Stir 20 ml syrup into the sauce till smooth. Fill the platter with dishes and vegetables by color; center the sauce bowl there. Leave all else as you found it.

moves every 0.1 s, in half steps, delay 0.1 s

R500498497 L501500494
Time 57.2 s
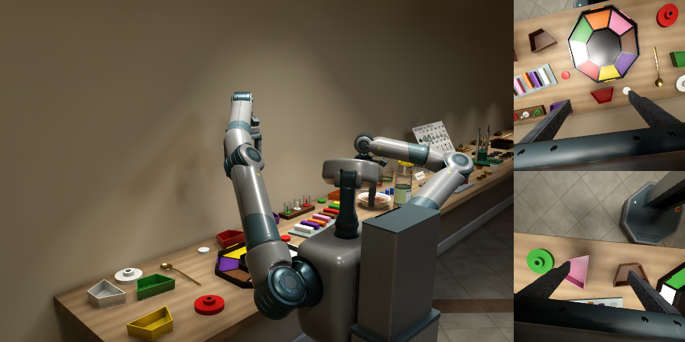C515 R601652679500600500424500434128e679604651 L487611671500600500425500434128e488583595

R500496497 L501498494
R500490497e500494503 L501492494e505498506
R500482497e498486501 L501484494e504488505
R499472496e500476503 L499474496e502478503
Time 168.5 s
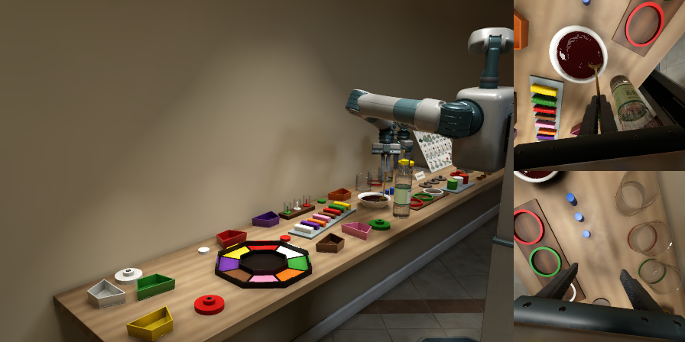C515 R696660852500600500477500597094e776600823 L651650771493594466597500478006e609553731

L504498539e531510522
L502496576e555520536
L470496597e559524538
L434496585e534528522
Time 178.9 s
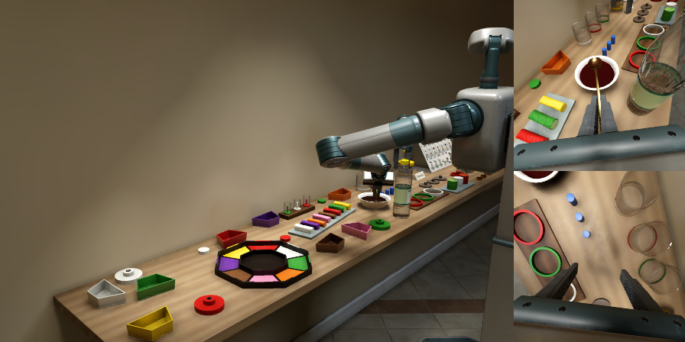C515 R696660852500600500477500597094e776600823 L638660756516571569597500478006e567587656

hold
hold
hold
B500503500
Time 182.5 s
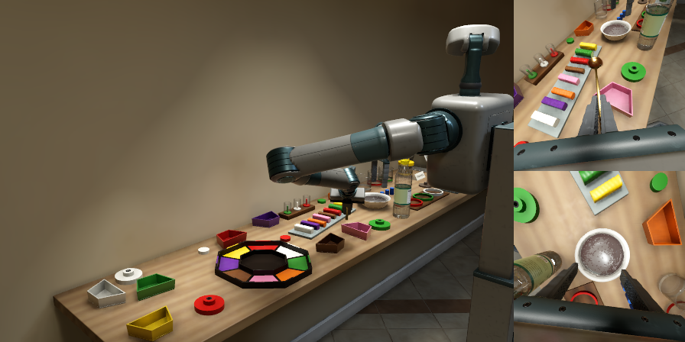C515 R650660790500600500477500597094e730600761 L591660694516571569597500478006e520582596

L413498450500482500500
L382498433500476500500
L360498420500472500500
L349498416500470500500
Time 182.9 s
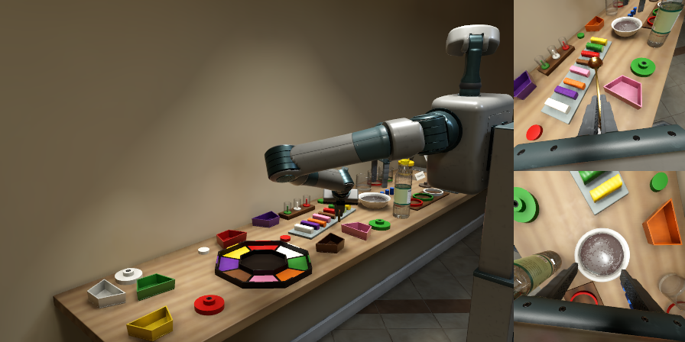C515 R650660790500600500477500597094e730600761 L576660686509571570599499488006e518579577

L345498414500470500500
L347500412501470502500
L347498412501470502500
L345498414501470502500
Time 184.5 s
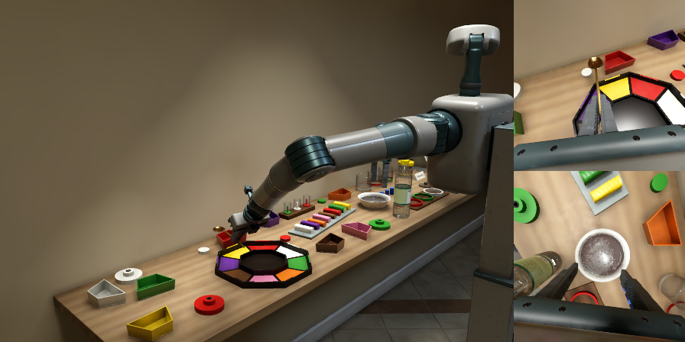C515 R649660789500600500477500597094e730600761 L472660629462571559584499555006e531563527

L351498412500468503500e479484536
Re496496501 L355504414500468503500e470476557
L380542427500474503500e464494575
L414582449498482501500e460526590
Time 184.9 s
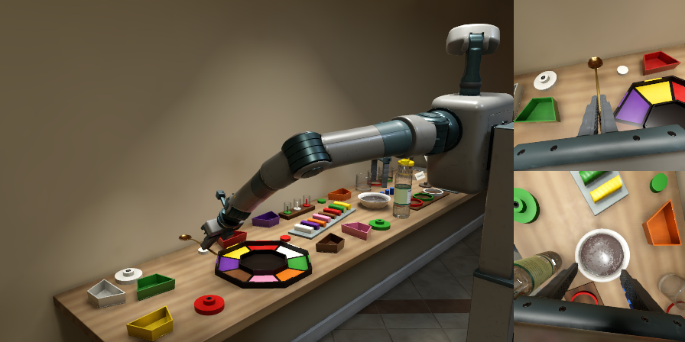C515 R649659789500600500477500597094e730600761 L447661614452571552573499569006e527560535

L454606472
L482604489
L499584496e494574532
L505562496e500560520
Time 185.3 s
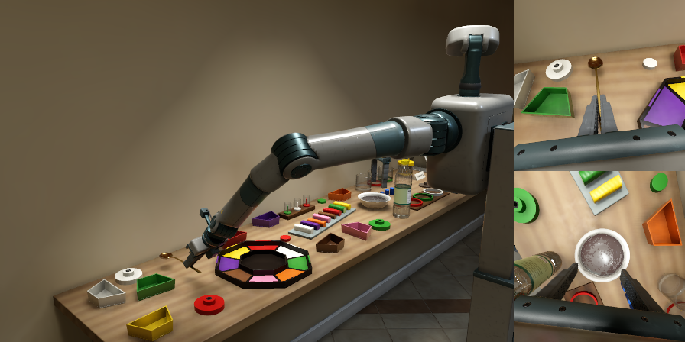C515 R649660790500600500477500597094e730600762 L438678610449571548569500573006e523569545

L506536498e501542512
Le498522511
hold
L506500501
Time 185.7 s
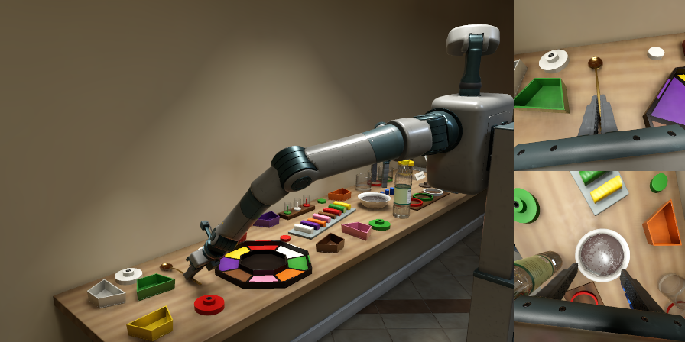C515 R649659789500600500477500597094e730600761 L438684609449571548569500573006e523574546

hold
hold
hold
hold
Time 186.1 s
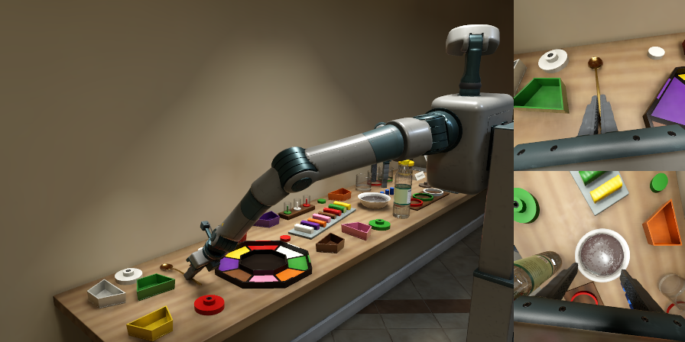C515 R649660789500600500477500597094e730600761 L439684609449571548569500573006e523574546

hold
hold
hold
hold
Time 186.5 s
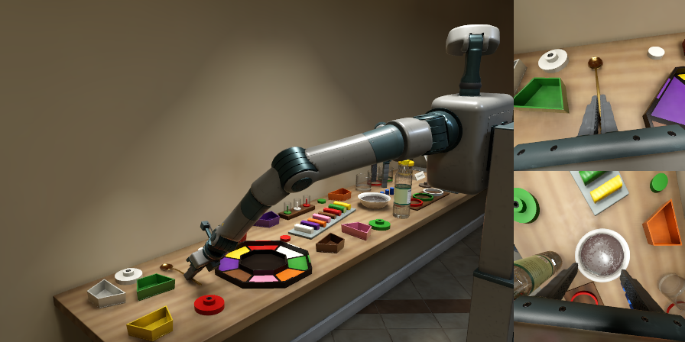C515 R649660789500600500477500597094e730600761 L439684609449571548569500573006e523574546

hold
hold
L503498500500500500524
hold
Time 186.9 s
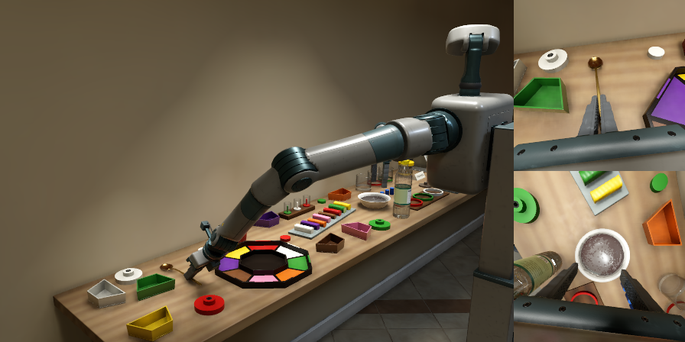C515 R649660789500600500477500597094e730600761 L439684609449571548569500573006e523574546

hold
hold
L504494499
L504478499
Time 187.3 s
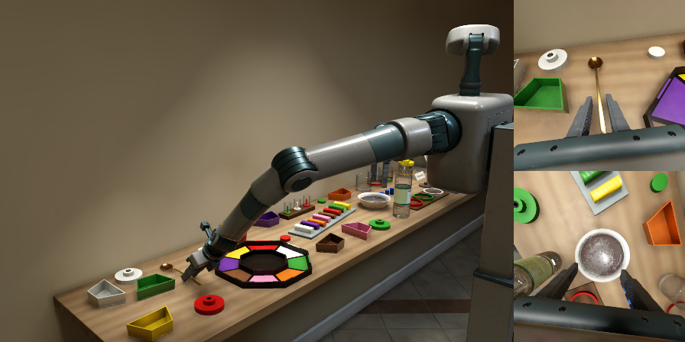C515 R649660789500600500477500597094e730600761 L438684609449571548569500573030e523574546

L504452499
L506426501
L510408503
L512400503500500500540
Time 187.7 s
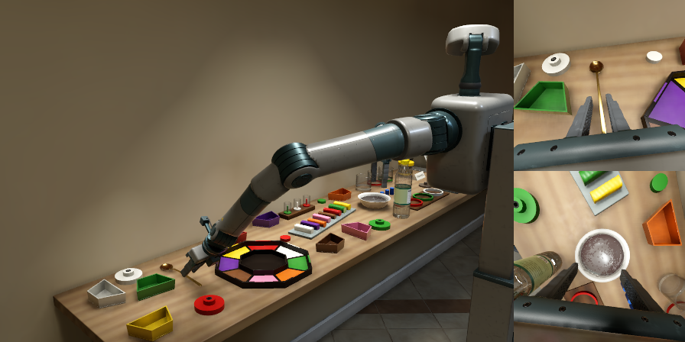C515 R649660789500600500477500597094e730600761 L438678609449571548569500573030e524570543

L535414514499490496540e512446463
L562434523496478491540e523476450
Re496502501 L587454532492466486525e523504450
L610470543490458483500e515516474
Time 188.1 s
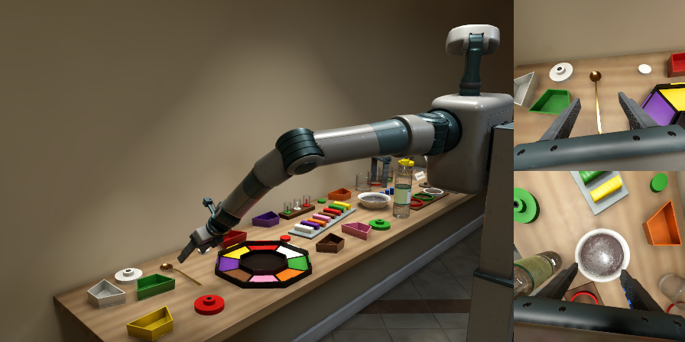C515 R649660789500600500477500597094e730600762 L445663612448574543563499578095e527561533

L630486550490450480500
L645498556489444478500
L652502559489442478500
L657504560489442476500
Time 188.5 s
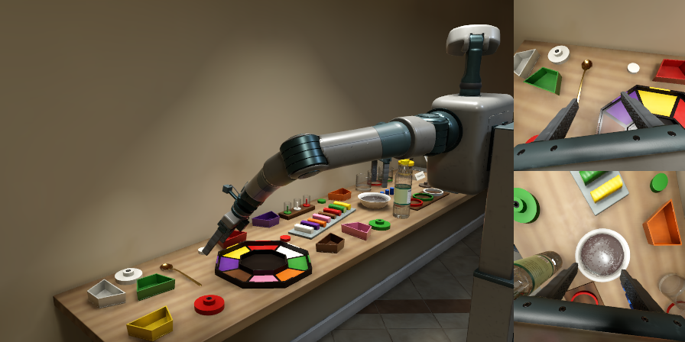C515 R650659789500600500477500597094e730600762 L463661619447581526542498591095e527563534

L659508558492442473500
L662508559497442472500e462504613
L663508560500442473500e466506625
L664508562500442473500e471508624
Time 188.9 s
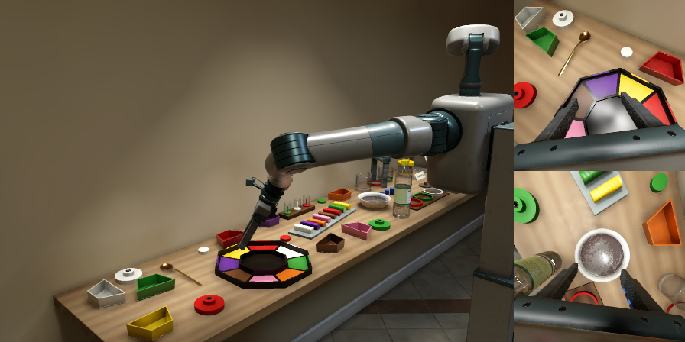C515 R649660790500600500477500597094e730600762 L492662631455589504505498600095e520564554

L665508564501442472500e478514627
L664508565501442472500
L664508565504442472500
L663506568507442472500
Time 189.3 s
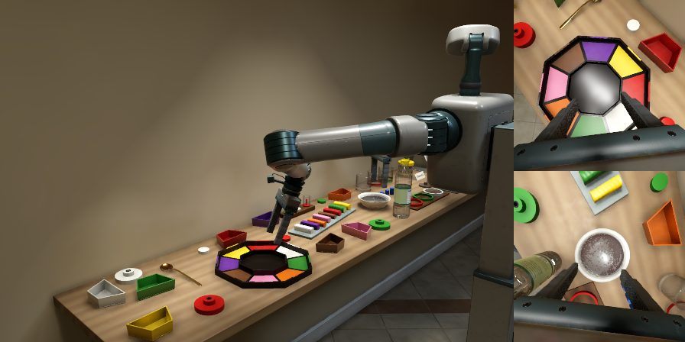C515 R650660790500600500477500597094e730600762 L519663642469595493471498596095e517567574

L664506569514442475500e503532600
L663506570515442476500
L661504572516442478500
L656504568516444478500
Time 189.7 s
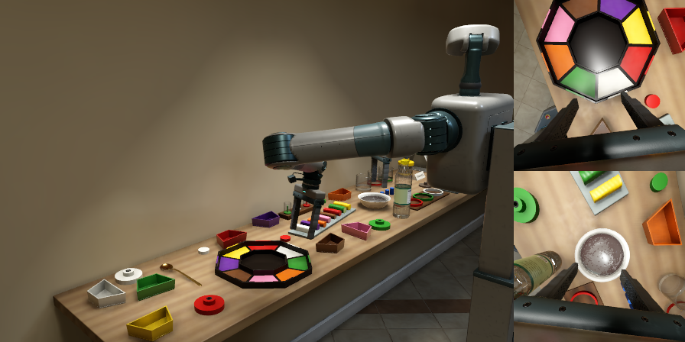C515 R650660790500600500477500597094e730600762 L546665654486599492441498581095e517573590

L645502566516448481500
L618502554512458483500
L589502538510468487500
L551500522
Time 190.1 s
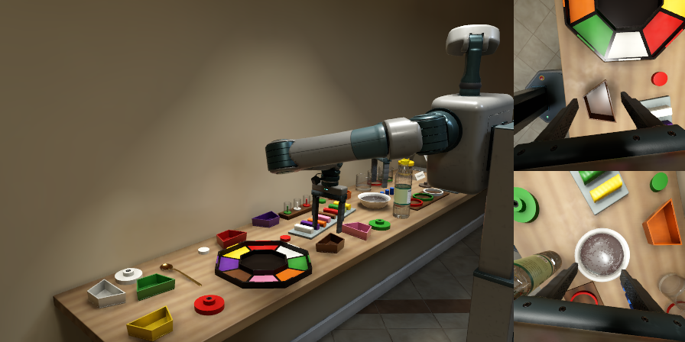C515 R650660790500600500477500597094e730600762 L569665665497600497420500561095e520580602

hold
hold
hold
L500500497502500499500
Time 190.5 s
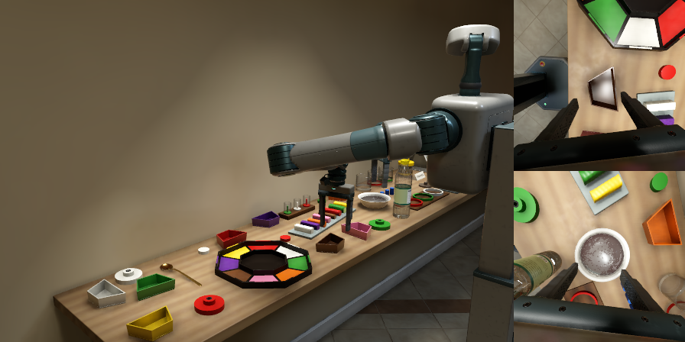C515 R650660790500600500477500597094e730600762 L574665667500600499417500556095e521581603

hold
hold
L497516500
L493536500e505516504
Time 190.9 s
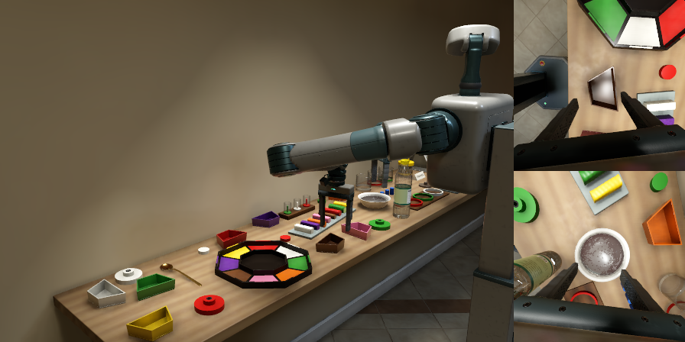C515 R650660790500600500477500597094e730600762 L574665667500600500417500556095e521582602

L490562503e508528504
L488576504
L491572502
L494558499
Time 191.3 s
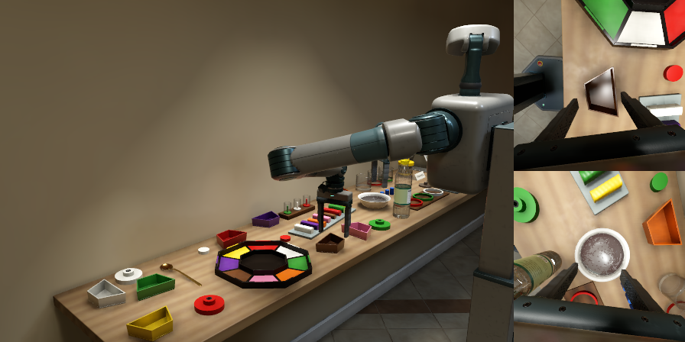C515 R650660790500600500477500597094e730600761 L572676668500600500417501556095e522587603

L497534500
hold
hold
L500498497500500500478
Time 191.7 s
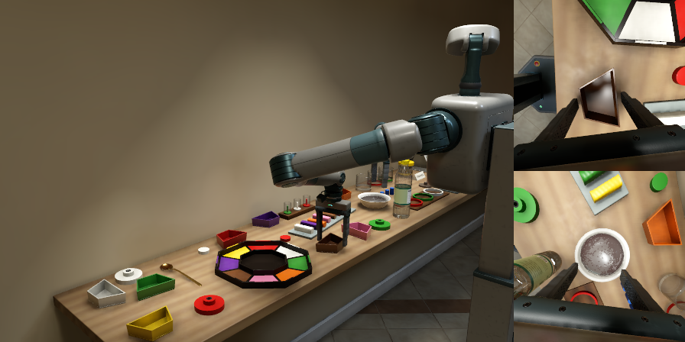C515 R650660790500600500477500597094e730600762 L572682668500600500417501556095e523590603

L500498497
hold
hold
hold
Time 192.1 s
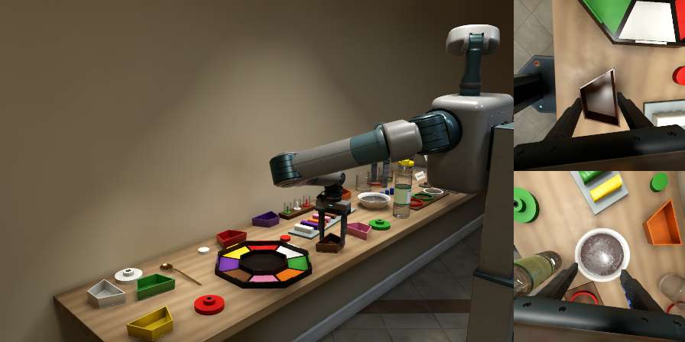C515 R650660790500600500477500597094e730600762 L572682668500600500417501556076e523590603

L500498497500500500496
hold
hold
L500478497
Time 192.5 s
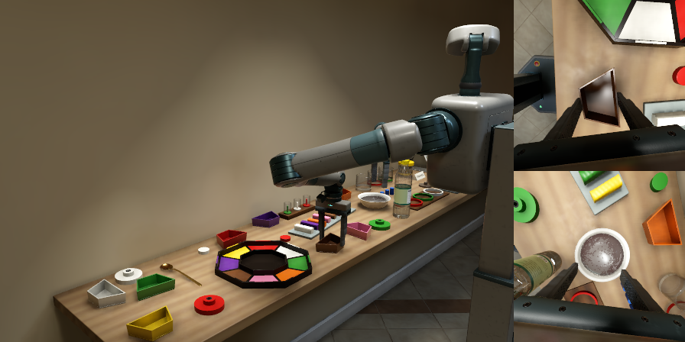C515 R650660790500600500477500597094e730600761 L572682668501600500417501556076e523590603

L498452497
L490414493
L477392482500498500500
L447404462500480500500e474432439
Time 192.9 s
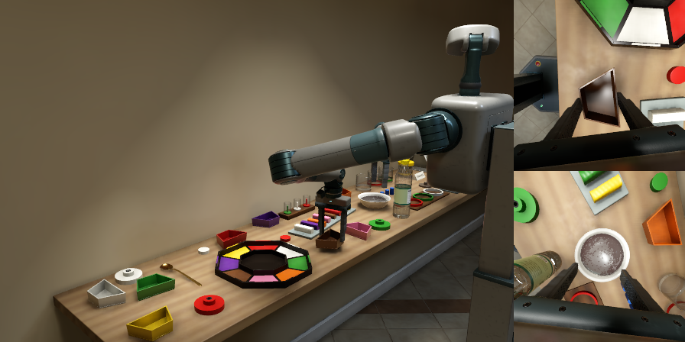C515 R650660790500600500477500597094e730600762 L571673667500600500417501556076e521583601

L417432442500460500500
L391466424500446500500
L375486416500440500500
L370496413500440500500
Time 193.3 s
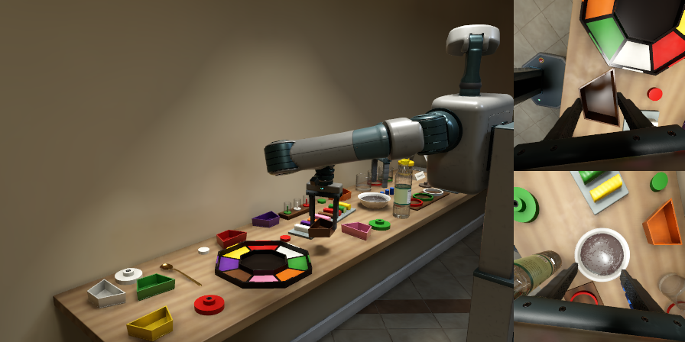C515 R650660790500600500477500597094e730600761 L557662658501600500407501537076e518576582

L367498412498440501500
L368498411498440501500e510478387
L367498412500440503500e514480399
L367498412500442503500e516478408
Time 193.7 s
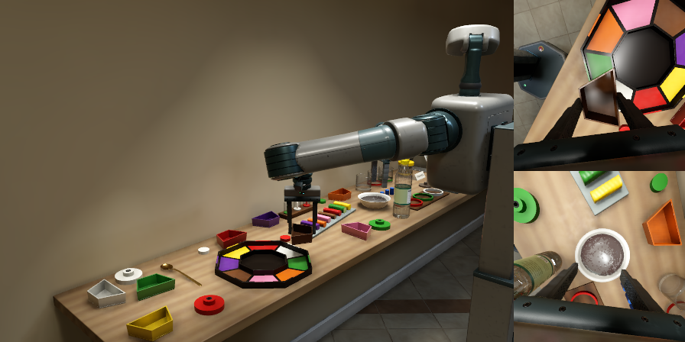C515 R650660790500600500477500597094e730600762 L534662644501600500400501502076e519572561

L367498412500442503500e517482420
L367498412500442500500
L368498411500440500500
L370496413500440500500
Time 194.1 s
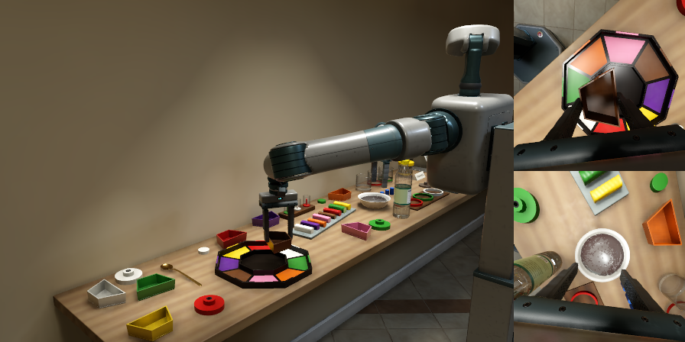C515 R650660789500600500477500597094e730600762 L512662630501600500405501468076e522570547

L371498414500440503500
L381508422500444503500
L398518431500452503500
L430532453500468503500e498504507
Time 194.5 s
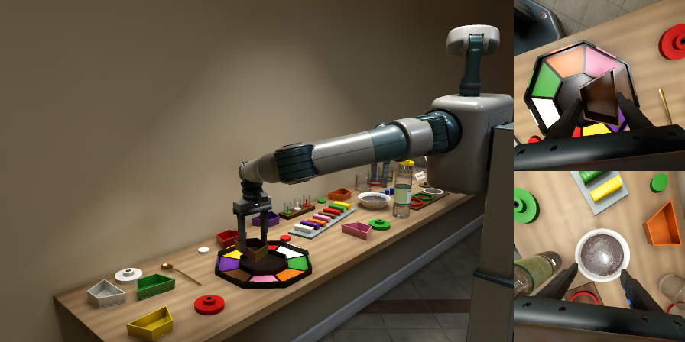C515 R649660789500600500477500597094e730600762 L490663616501600500421501438076e524570542

L460538473e495506514
L484530489e495510516
L498516497498498501500
hold
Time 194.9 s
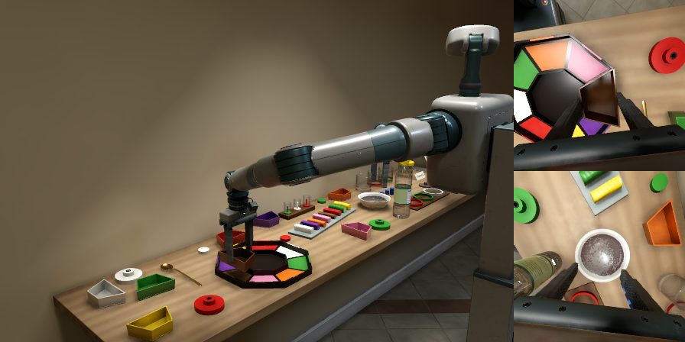C515 R649660790500600500477500597094e730600762 L483669611501600500428500430076e524571543

hold
L502496499
hold
L498500501
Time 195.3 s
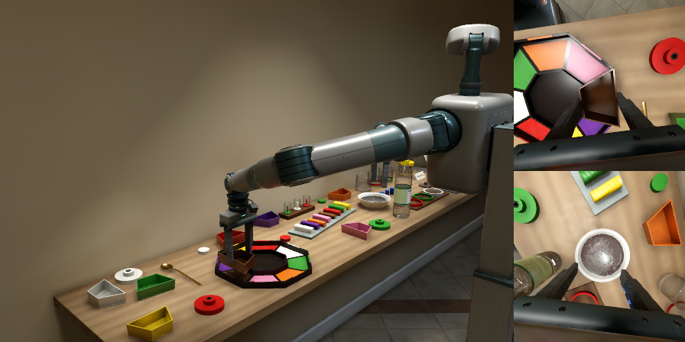C515 R649660789500600500477500597094e730600761 L483670611500600500429500430076e524571543

L490508507500502500500
L489522508
L492536506
L497544502
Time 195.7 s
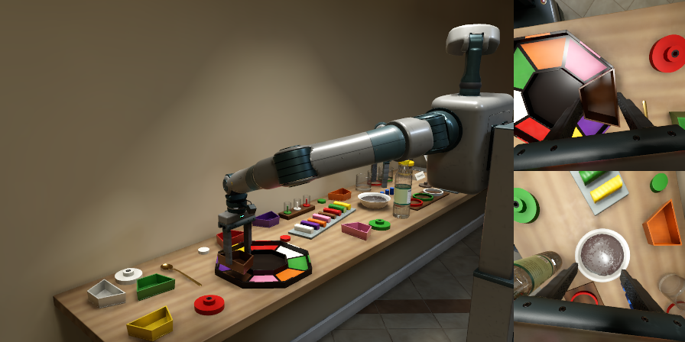C515 R649660789500600500477500597094e730600761 L481672612501600500428500430076e523573546

L501544502
L502534499
L502520499
hold
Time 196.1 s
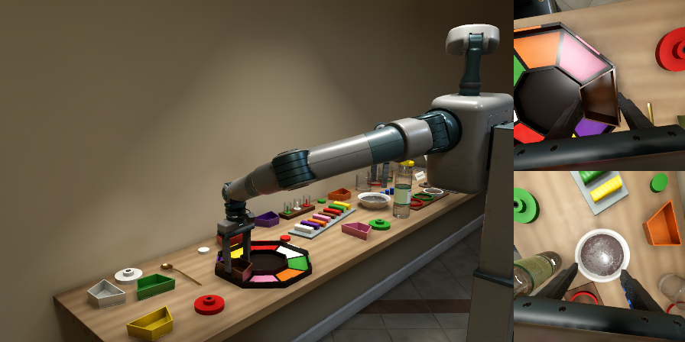C515 R649660789500600500477500597094e730600761 L481679612501600500428500430076e523576548

hold
hold
hold
hold
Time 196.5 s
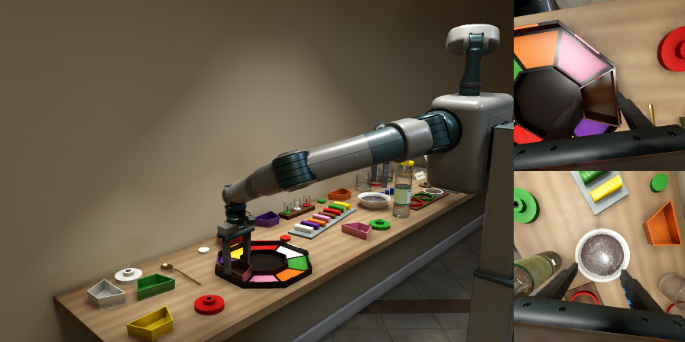C515 R649660789500600500477500597094e730600761 L481680612501600500428500430076e523576548

L504496499
L506496501
hold
hold
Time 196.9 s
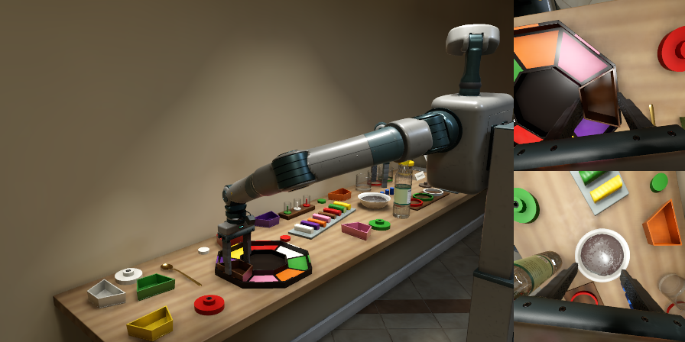C515 R649660789500600500477500597094e730600761 L481680612501600500428500431076e523576548

hold
L502496499500500500512
hold
hold
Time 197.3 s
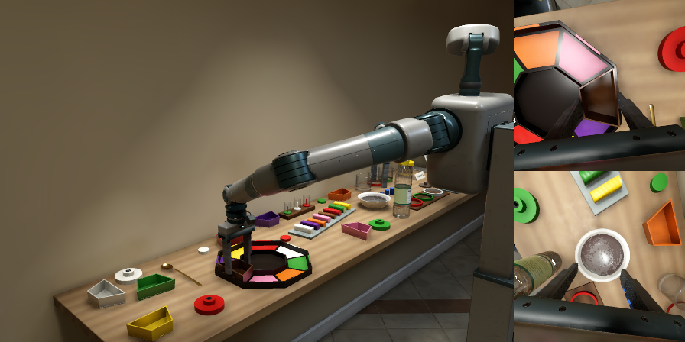C515 R649660789500600500477500597094e730600761 L481680613501600500428500431088e523576548

hold
L503494500
L503474500
L506446501501500502507
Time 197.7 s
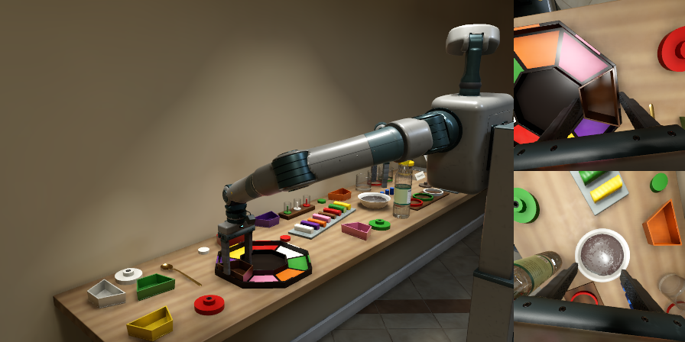C515 R649660789500600500477500597094e730600761 L481680613501600500428500431088e523575548

L522414513
L544396529e499460486
L580416557500502500500e495472504
L610450577e489486526
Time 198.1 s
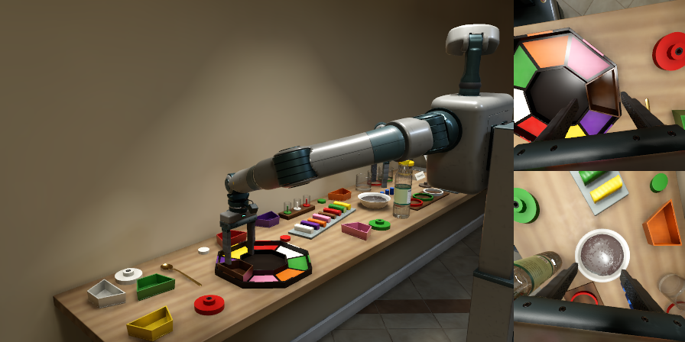C515 R649660789500600500477500597094e730600762 L485666616500600500428500430095e523570544

L631484592499504498500e485504546
L639496598e482508559
L642502599
L640502597
